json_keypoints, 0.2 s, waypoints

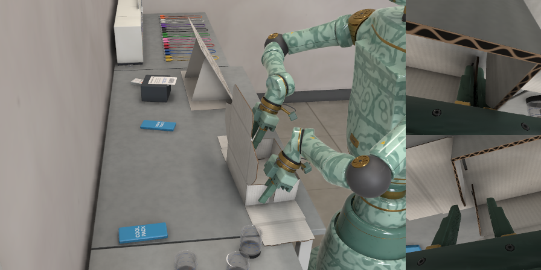R 451 -105 79, 39 7 -92, -9 99 4, 40. L 464 124 25, 49 4 -87, -9 100 0, 2. Base. Camera 759 1128 856, -10 -85 -51, -99 11 1
{"right": {"points": [404.5, -113.0, 188.8, 453.9, -134.4, 77.4, 448.2, -74.7, 79.6]}, "left": {"points": [405.8, 119.0, 129.9, 463.2, 135.3, 25.2, 465.3, 112.9, 25.3]}, "base": [0.0, 0.0, 0.000]}

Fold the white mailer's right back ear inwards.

{"right": {"points": [415.2, -112.6, 151.0, 463.0, -138.0, 39.7, 457.8, -78.2, 40.0]}, "left": {"points": [404.8, 120.2, 121.2, 462.8, 134.7, 16.7, 464.6, 114.8, 16.9]}}
